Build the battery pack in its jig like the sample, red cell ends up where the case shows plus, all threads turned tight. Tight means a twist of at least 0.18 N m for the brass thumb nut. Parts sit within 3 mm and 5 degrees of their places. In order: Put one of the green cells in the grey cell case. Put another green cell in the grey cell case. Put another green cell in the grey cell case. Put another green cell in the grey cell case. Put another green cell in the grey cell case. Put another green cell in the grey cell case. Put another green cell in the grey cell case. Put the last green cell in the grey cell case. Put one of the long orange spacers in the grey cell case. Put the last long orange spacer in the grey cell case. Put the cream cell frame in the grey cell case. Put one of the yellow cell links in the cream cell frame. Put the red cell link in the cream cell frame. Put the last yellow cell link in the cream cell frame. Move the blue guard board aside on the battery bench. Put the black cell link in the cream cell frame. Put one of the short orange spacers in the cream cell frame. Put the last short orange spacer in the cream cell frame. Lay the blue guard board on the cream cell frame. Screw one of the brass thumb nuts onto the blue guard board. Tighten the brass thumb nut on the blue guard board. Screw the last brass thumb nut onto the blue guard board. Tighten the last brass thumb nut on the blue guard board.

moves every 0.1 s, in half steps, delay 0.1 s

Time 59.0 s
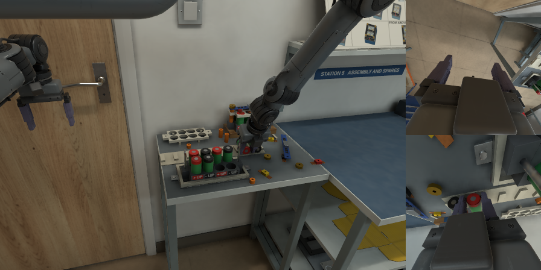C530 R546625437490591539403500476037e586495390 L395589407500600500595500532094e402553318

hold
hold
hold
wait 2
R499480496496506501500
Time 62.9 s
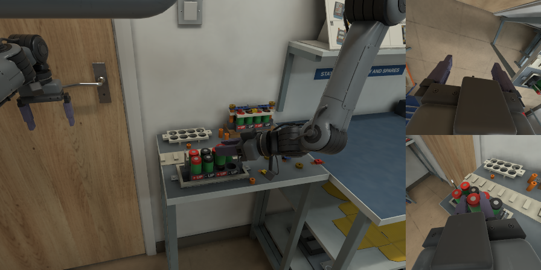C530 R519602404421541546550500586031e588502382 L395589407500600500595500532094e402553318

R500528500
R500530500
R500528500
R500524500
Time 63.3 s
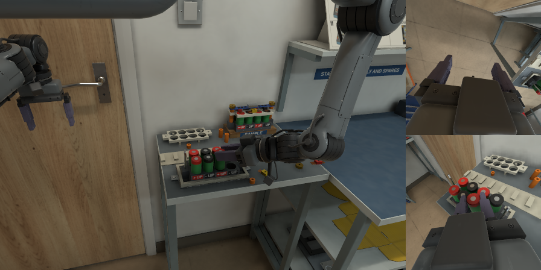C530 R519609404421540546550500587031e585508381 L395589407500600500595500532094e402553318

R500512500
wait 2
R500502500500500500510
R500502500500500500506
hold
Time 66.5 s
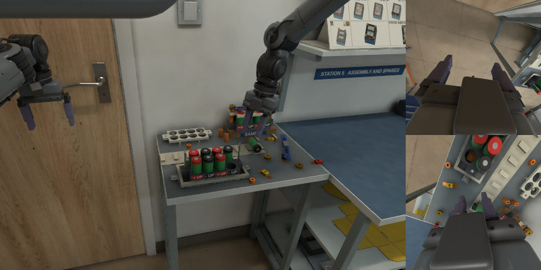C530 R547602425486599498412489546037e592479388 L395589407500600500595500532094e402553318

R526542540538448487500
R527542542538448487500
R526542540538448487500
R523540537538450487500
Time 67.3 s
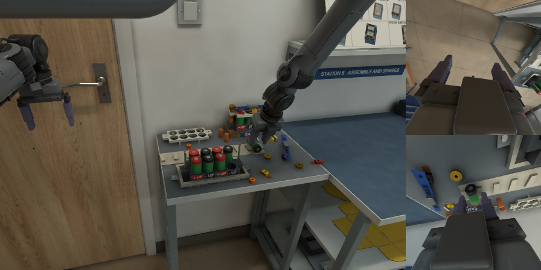C530 R556617440490592538403499476037e590486389 L395589407500600500595500532094e402553318

hold
hold
R500510500
R500520500501498502500
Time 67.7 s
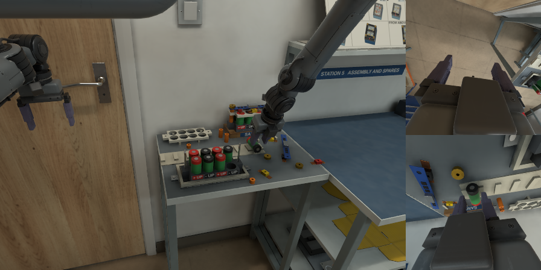C530 R557618440490591539403500474037e590487389 L395589407500600500595500532094e402553318

R500526500
R500530500
R500526500e486514515
R499518498
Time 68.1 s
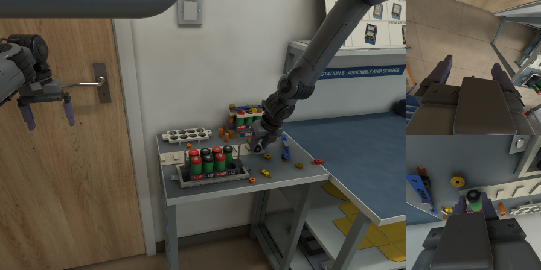C530 R557624440489591539404500473037e587491392 L395589407500600500595500532094e402553318

R501508502
hold
R500500500
R499500498500500500463
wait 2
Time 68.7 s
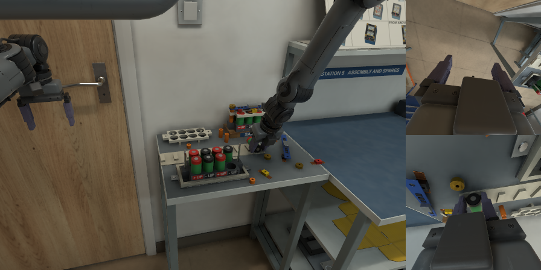C530 R556625440489591540404500473037e586492393 L395589407500600500595500532094e402553318

hold
hold
hold
hold
hold
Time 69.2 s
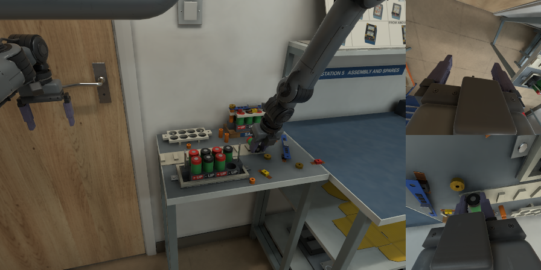C530 R557625440489591540404500473031e586492393 L395589407500600500595500532094e402553318

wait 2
R499480496496506501500
R496460493491514503500
R490444484479528507500
R484438472468544511500
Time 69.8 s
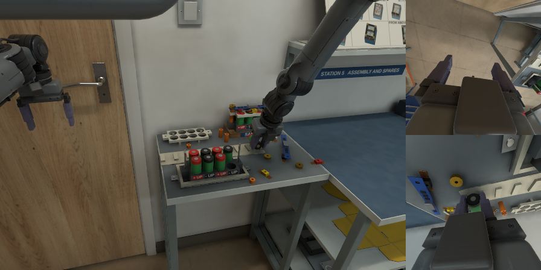C530 R556618438491594533401495485031e589486390 L395589407500600500595500532094e402553318

R480436467464552512500
R479436463462554513500
R479434463460554513500
R477434463460554513500
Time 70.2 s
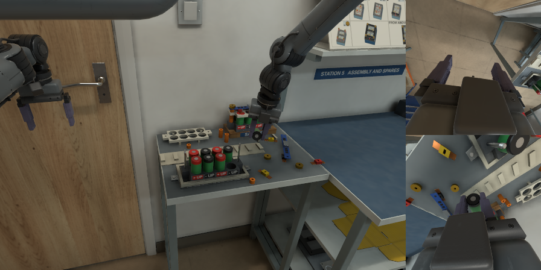C530 R551604430490599509405488528031e593479387 L395589407500600500595500532094e402553318

R477436463460554513500
R475438464463554515500
R474444467466554518500
R472452467469554521500
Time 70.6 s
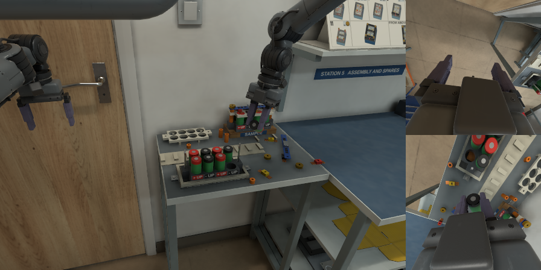C530 R546590422477597488426491567031e595475384 L395589407500600500595500532094e402553318

R471464470475552527500
R471474472481552532500
R472484474484554535500
R471492476489554537500
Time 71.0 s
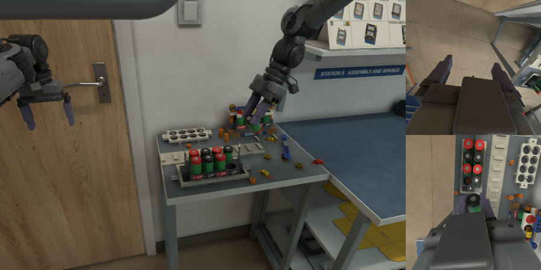C530 R539584415450586488462491592031e598471375 L395589407500600500595500532094e402553318

R471500478496552539500
R472502480499554540500e511494465
R474502479499556540500
R477502482499554540500
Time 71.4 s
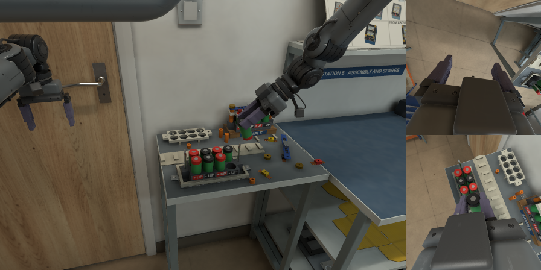C530 R533584411426567511505489599031e600469368 L395589406500600500595500532094e402554318

R480504484498550539500
R482506485499546534500
R487516487499540528500
R492530490499532523500
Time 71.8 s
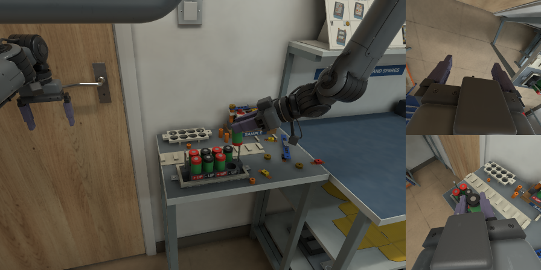C530 R529586408420547537541497591031e598477376 L395589406500600500595500532094e402553318

R493548492501522516500
R494566496501510508500e463592527
R497562497501504502500e475572500
R501548496500502500500e483550493
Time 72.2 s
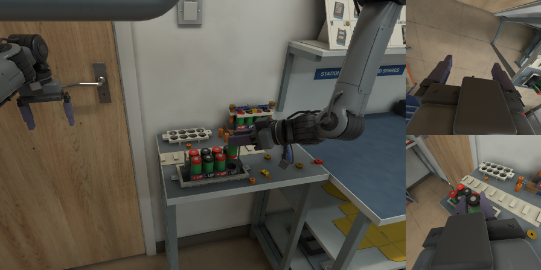C530 R528598406421541545550500587031e590496383 L395589407500600500595500532094e402552318

R500528500e492528494
hold
hold
hold
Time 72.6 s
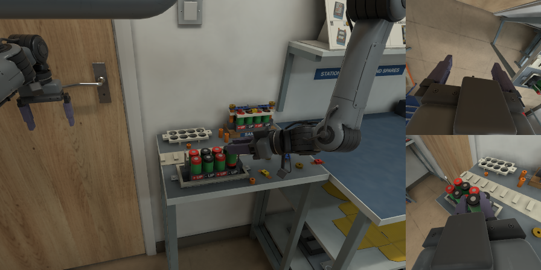C530 R528602406421541546550500587031e589499382 L395589407500600500595500532094e402553318

R500510500
R500520500
R500528500
R501530502
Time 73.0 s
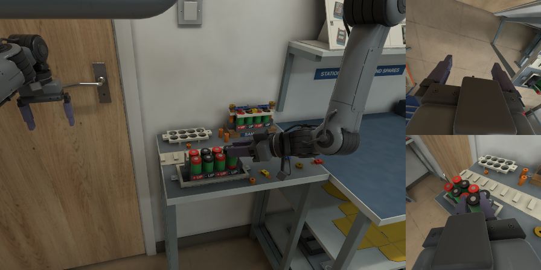C530 R528606407421541546550500587031e587503382 L395589407500600500595500532094e402553318

R500530500
R500524500
R500512500
hold
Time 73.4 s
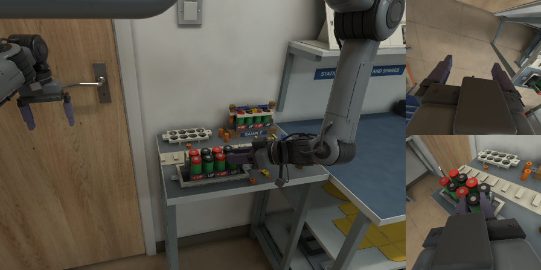C530 R528611406421540546550500587031e585508381 L395589407500600500595500532094e402553318

R502502499
hold
R500502500499500498510
R500502500499500498506
hold
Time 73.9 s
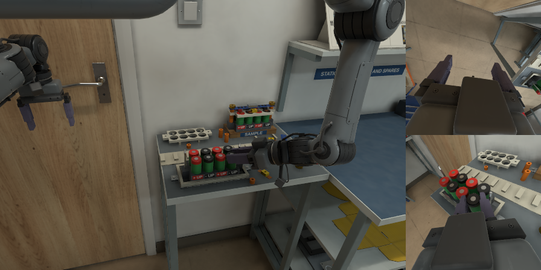C530 R528611406421541546550500587031e585508381 L395589407500600500595500532094e402553318

hold
hold
hold
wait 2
R507488496
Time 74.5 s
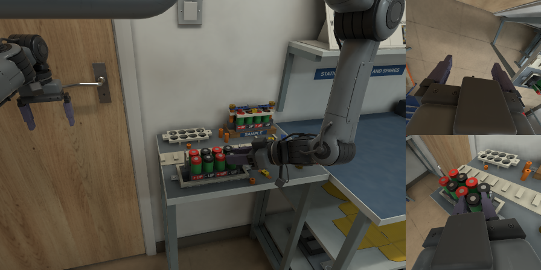C530 R528611406421541546550500587037e585508381 L395589407500600500595500532094e402553318

R515474493
R525456492499502498500
R528444495497504497492
R523450513490506491500
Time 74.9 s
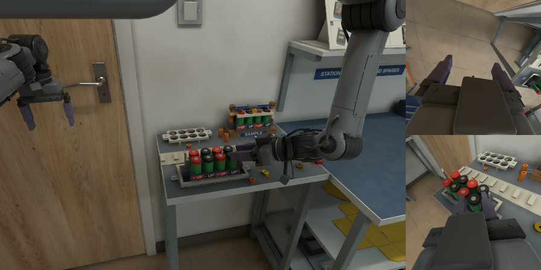C530 R532604405422542546551500586037e590498380 L395589407500600500595500532094e402553318

R514466535485510480500
R503486560477516470500
R495502580469520464500
R490512590464522462500
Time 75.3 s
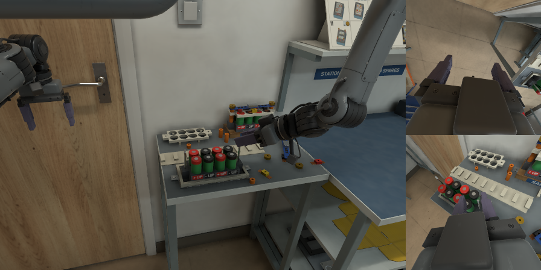C530 R534598415436561546560502580029e596480379 L395589407500600500595500532094e402553318

R490520590462522458500
R493526587461522458500
R493530587459522461500
R493534587460522463500
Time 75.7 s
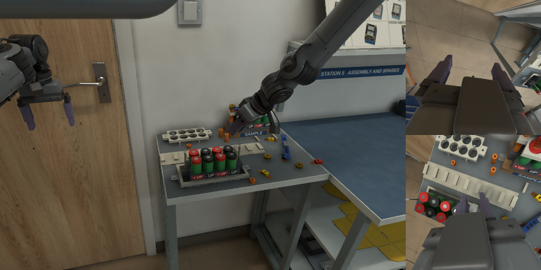C530 R532603435466588533574503568029e592482387 L395589407500600500595500532094e402553318

R493536585459522465500
R492540577459522467500
R493542566463520470500
R493540541475514481500
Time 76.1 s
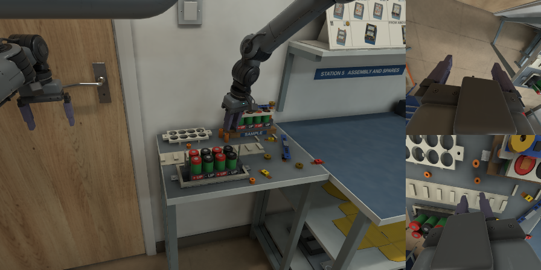C530 R531610454493599509584501554029e571494409 L395589407500600500595500532094e402553318

R496534518486506490500
R503524501494502496500
hold
hold
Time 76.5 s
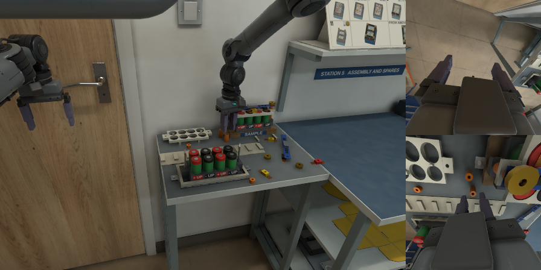C530 R530616458500600500587500550029e564498413 L395589407500600500595500532094e402553318

hold
R499510498
R499520498
R499528498
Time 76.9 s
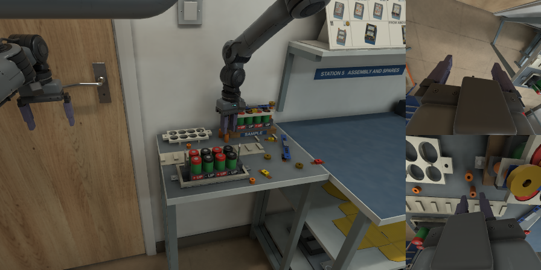C530 R530618458500600500587500550029e563499413 L395589407500600500595500532094e402553318

R499530498
R500526500
R500518500
R500510500
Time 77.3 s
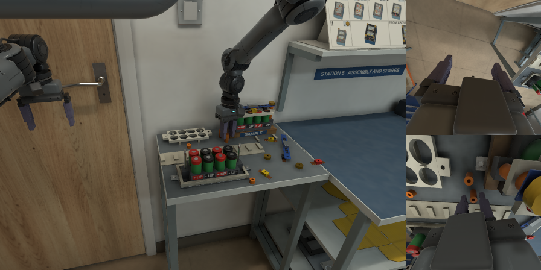C530 R530624457500600500587500550029e560502413 L395589407500600500595500532094e402553318

hold
R500500500
R500498500500500500471
hold
R500500500
hold
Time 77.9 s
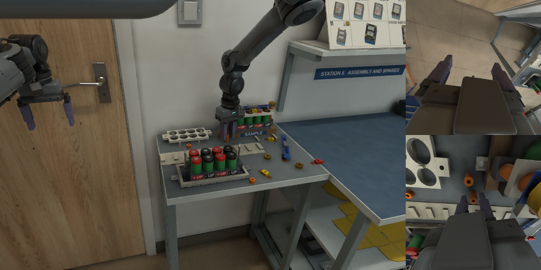C530 R530624457500600500587500550028e560503413 L395589407500600500595500532094e402553318

hold
hold
hold
hold
R501482491500494500500
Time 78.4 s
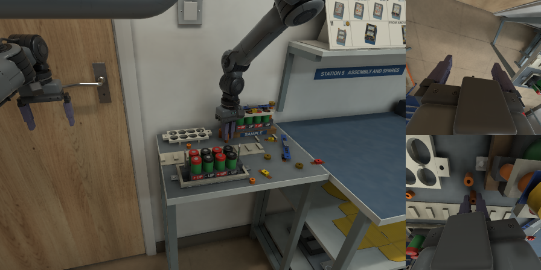C530 R530624457500600500587500550016e560503413 L395589407500600500595500532094e402553318

R503462478500482500500e532466495
R511450452500458500500
R513446426500436500500
R512446411499428498500
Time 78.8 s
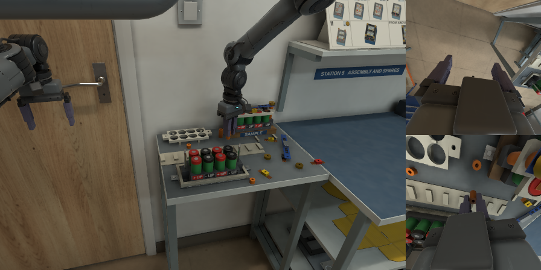C530 R532614447500600501568499574016e571493409 L395589407500600500595500532094e402553318

R512446409497426499500
R512446409498424501500
R513446409498424501500
R512448411498426501500
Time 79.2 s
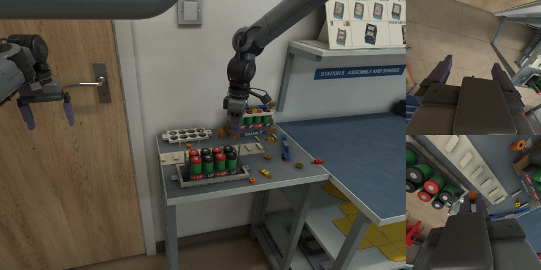C530 R535601427500600500516500599016e584484399 L395589407500600500595500532094e402553318

R509452421500432500500
R507466441500450500500
R504480463498470501500
R503490484498484501500
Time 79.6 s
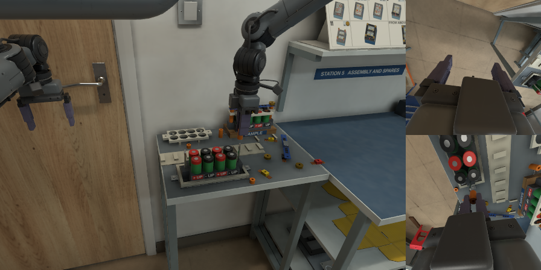C530 R536593413500600500477500597016e591479390 L395589406500600500595500532094e402553318

hold
R500500500
hold
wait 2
R498508501
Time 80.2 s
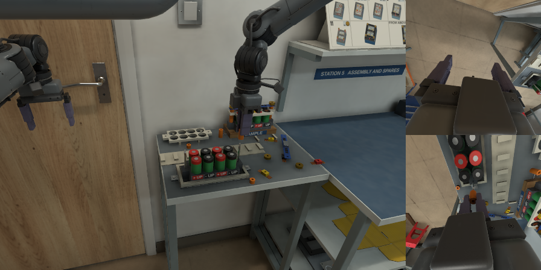C530 R537593413500600500474500597016e591478389 L395589407500600500595500532094e402553318

R498514501
R498518501
R500520500
R500520500
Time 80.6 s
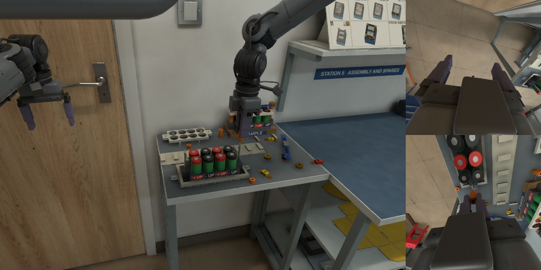C530 R536596413500600500475500597016e590480391 L395589407500600500595500532094e402553318

R499520498
R500518500
R500516500e493502511
R500510500
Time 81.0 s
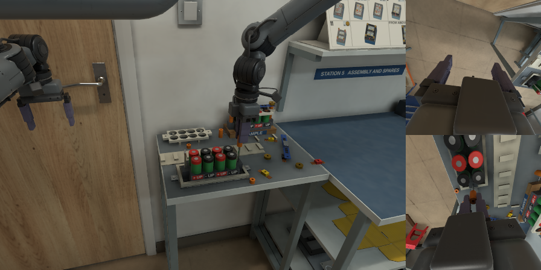C530 R536601413500600500475500597016e589482393 L395589407500600500595500532094e402553318

hold
hold
hold
R500510500
R500522500
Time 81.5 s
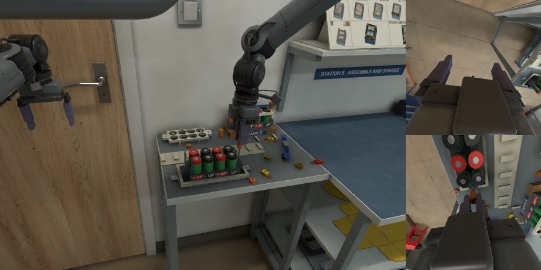C530 R536602413500600500475500597016e588482393 L395589407500600500595500532094e402553318

R500532500
R499536498
R500536500
R500534500
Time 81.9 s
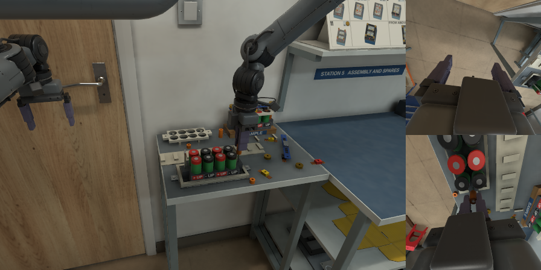C530 R536609413500600500475500597016e586486396 L395589407500600500595500532094e402553318

R500530500
R499526498
R500514500
R500504500
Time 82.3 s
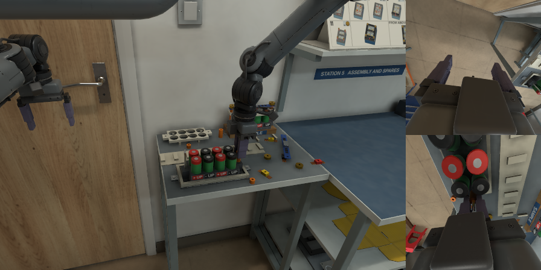C530 R536615413500600500475500597016e584488398 L395589407500600500595500532094e402553318

hold
hold
R500502500500500500510
R500502500500500500508
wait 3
